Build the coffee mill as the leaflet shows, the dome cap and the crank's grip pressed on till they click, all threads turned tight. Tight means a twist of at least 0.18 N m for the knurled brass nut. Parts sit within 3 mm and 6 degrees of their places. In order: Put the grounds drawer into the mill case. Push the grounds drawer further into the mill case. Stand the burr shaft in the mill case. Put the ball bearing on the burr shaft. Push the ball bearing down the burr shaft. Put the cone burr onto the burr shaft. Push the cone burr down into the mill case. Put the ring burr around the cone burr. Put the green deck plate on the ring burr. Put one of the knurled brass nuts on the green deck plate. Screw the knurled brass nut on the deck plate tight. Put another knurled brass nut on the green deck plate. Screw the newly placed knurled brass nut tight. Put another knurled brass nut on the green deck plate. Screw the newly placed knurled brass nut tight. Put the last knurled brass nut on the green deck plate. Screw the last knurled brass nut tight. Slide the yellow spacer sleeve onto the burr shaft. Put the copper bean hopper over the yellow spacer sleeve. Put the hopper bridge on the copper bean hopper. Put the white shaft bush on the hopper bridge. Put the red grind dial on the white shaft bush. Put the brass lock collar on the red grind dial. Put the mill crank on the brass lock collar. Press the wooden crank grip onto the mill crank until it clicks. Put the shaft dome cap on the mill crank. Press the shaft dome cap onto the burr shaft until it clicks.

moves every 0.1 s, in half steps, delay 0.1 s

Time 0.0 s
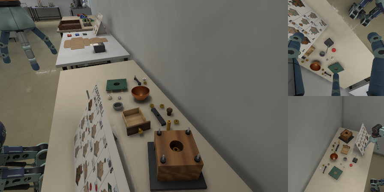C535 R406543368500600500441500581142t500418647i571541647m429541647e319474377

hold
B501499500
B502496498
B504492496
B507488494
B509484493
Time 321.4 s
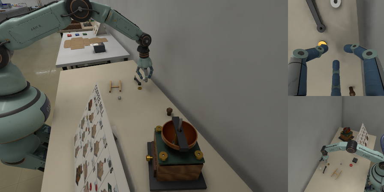C535 R501615467505600503592497461041t500471647i524515647m475514646e430510430

R496486509
R491474521
R484478546
R479490571
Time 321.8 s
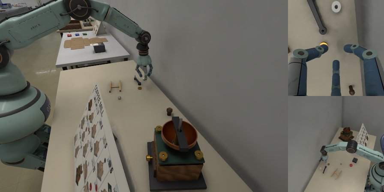C535 R499612470505600504592497460041t500471647i524515647m475514646e429509431

R482512582
R490530582
R499542569
R504542551502502499500
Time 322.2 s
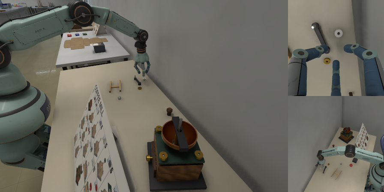C535 R496615487505600503592497461041t500471647i524515647m475514646e427516440

R507536531
R506526515
R504514505
R501506502
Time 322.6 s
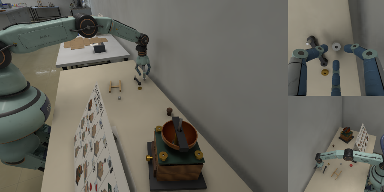C535 R498622493505600504591497460041t500471647i524515647m475514646e428529444

hold
hold
R502518501
R504536501
R502540501
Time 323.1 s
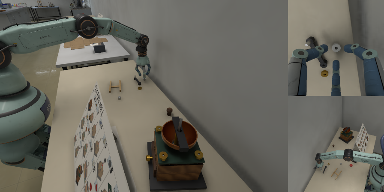C535 R498624493505600504591497460041t500471647i524515647m475514646e428531444

R502528501t500505500i495497500m504498500
R501516502499498498500
R500506500t500505500i495497500m504497500
R500502500t500505500i495497500m504497500
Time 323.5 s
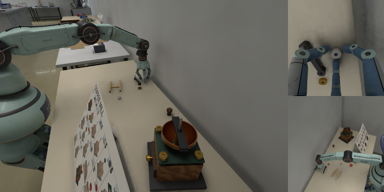C535 R498630494505600504592497460034t500475647i521513647m478513647e428537444

Rt500505500i495497500m504497500
Rt500505500i495497500m504498500
Rt500505500i495497500m504498500
Rt500505500i495497500m504498500
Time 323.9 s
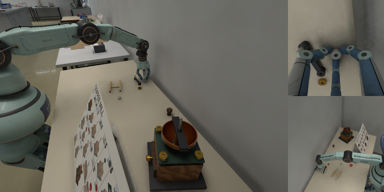C535 R498631494506600503592496461024t500480647i517510647m482510647e428537445

Rt500502499i497498498m503498499
Rt500505497i493495495m507496496
Rt500508495i489493493m511494494
R500496500t500509496i489493494m511494494
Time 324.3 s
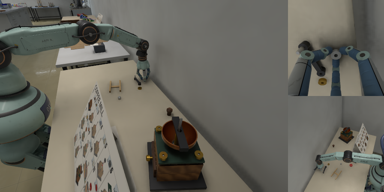C535 R498631494506600504592496461020t500482647i514509647m483509647e428537445

R497478497
R495456489500498500500
R493436467500494500500
R491422446500490500500
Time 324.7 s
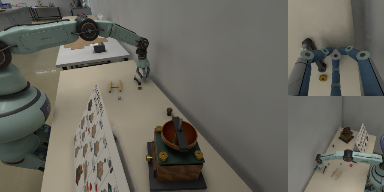C535 R498626493506600504592496461018t500483646i514508646m484509646e428531444

R495416433501488502500
R499416425499486502500
R504422426498484501500
R507420423498482501500
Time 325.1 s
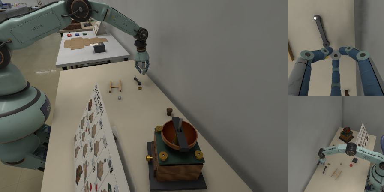C535 R497609479505600504595496469018t500483646i514508646m484509646e426509436

R509424423499482502500
R512426424499482502500
R515426421498482501500
R514426419498480501500
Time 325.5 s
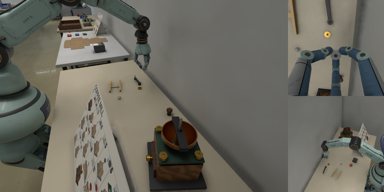C535 R498592463504600505598497482018t500483646i514508646m484509646e424494425

R514430419499480502500
R516432418499482502500
R520434415500482500500
R521436413500480500500
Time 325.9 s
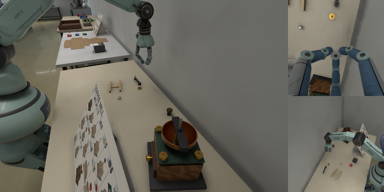C535 R502576445503600505600497497018t500483646i514508646m484509646e421486416

R521442413498482501500
R524444408498484501500
R524454408498484501500
R525464406500486500500
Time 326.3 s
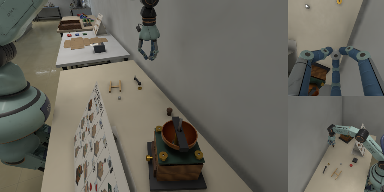C535 R507563426503600506599497511018t500483646i514508646m484509646e421482407

R525486412500488500500
R522506423498492501500
R515520450498494501500
R507526475
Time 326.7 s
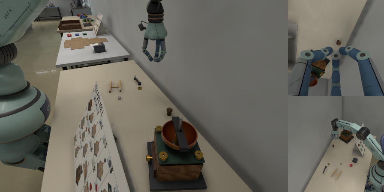C535 R511559408502600506598497519018t500483646i514508646m484509646e424485398

R502518491
hold
R500500500
hold
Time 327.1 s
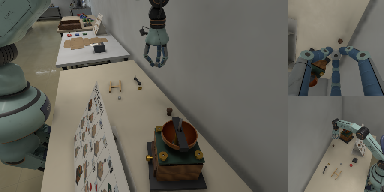C535 R513563403502600506598497521018t500483646i514508646m484509646e426486397

hold
B500497500
B499494500
B498490500
B497486500
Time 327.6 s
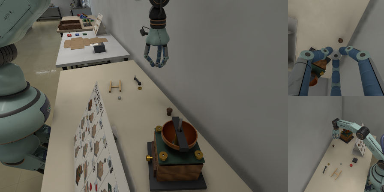C535 R513563401502600505598497521018t500483646i514508646m484509646e426486396

B496482500
B495478500
B494474500
B494471499
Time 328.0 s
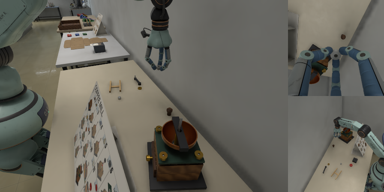C535 R514563393502600505598497521018t500483646i514508646m484509646e427486388

B494469499
B493468500
B493466500
Rt500509496i490495495 B492464500
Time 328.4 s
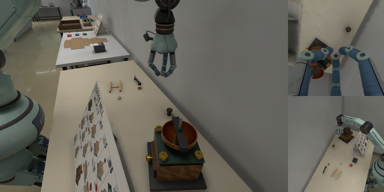C535 R517563381502600506598497521018t500483646i514508646m484509646e430486375

B492462500
B492462500
B492462499
B492463499
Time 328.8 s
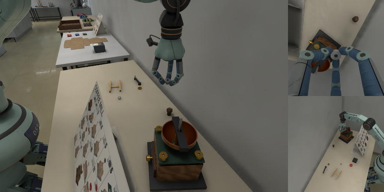C535 R520563362502600506598497521018t500483646i514509646m484509646e433486358

B492463500
B492464500
B493467500
B494468499
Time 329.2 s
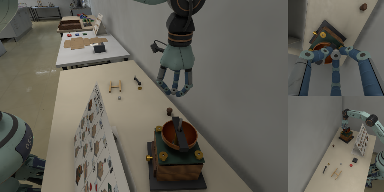C535 R523563348502600506598497521018t500483646i514509646m484509646e435486342

B494471499
B494474500
B495477500
B496481500
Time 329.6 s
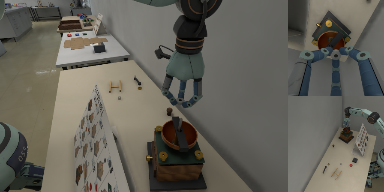C535 R525563334502600506598497521018t500483646i514509646m484509646e438486329

B497485500
B498488500
B498492500
Ri491493495
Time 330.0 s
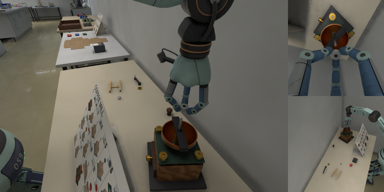C535 R526563327502600506598497521018t500483646i514509646m484509646e439486322

hold
hold
hold
hold
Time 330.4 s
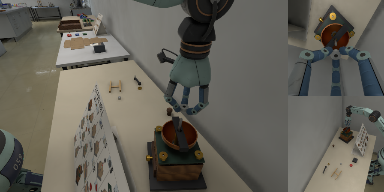C535 R526563327502600506598497521018t500483646i514508646m484509646e439486321

hold
hold
R498482501
R499468502
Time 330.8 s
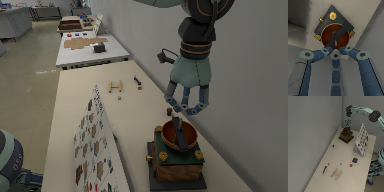C535 R526562327502600506598497521018t500483646i514508646m484509646e439486321

R498484509
R500510515498500501500
R500526508i490495496
R501528498
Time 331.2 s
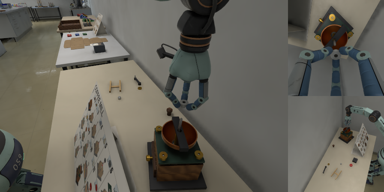C535 R526561329502600505598497521018t500483646i514508646m484509646e439486322

R500518494
hold
hold
hold
R500516500500498500500
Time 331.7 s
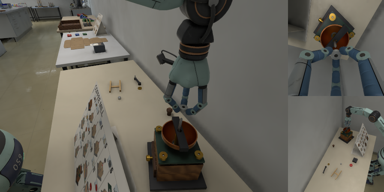C535 R526564328502600505598497521018t500483646i514509647m484509646e439486322

R500532500
R502534499
R500526500
R500520500
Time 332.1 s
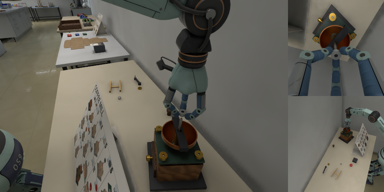C535 R526569328502600505598497522018t500483646i514509647m484509646e440488322

R500516500i490494494
hold
R500502500
hold
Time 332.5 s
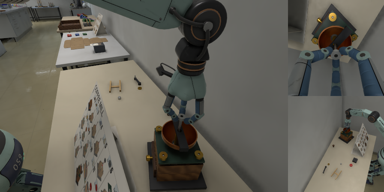C535 R526572328502600505598498522018t500483646i514509646m484509646e441488322

hold
R500520500499500498500
R502540499
R502548499
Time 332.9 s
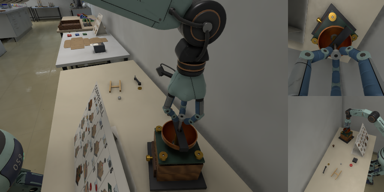C535 R526573328502600505598497522018t500483646i514509646m484509646e441488322

R502544499
R500532500
R498520501t500507497i493495497m507495497
R500508500t500502499i497498499m503498499
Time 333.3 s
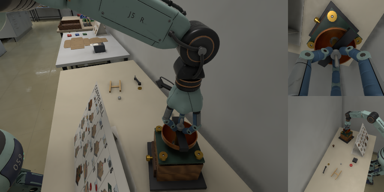C535 R526583328502600504598497522018t500483646i514509646m484509646e443491322

R500504500t500499500i501501500m499501500
Rt500497500i502502500m497502500
Rt500495500i504503500m495503501
Rt500491500i509505500m491506501
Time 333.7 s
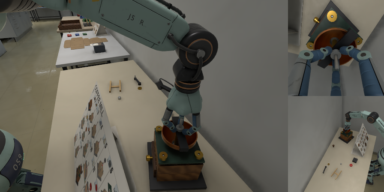C535 R526584328503600504598496522021t500481647i516509647m483509646e443491322

Ri510506500m489506501
Rt500496500i509505500m489507502
Ri503501500m490506502
Rm498501501
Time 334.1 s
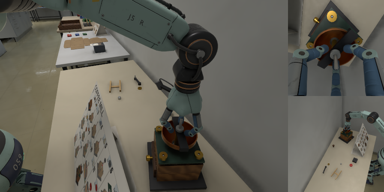C535 R526584328503600504598496522040t500473647i524514646m475514646e443492322

R500500500i499499501m503498500
R500492500m505497500
R500484500
R500486500i499500500
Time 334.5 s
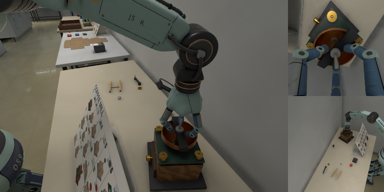C535 R526584328502600505598497522042t500473647i525514647m474515647e443491322

hold
hold
hold
Rt500497501i502501501m498501501
Rt500484504i513508504m487508504
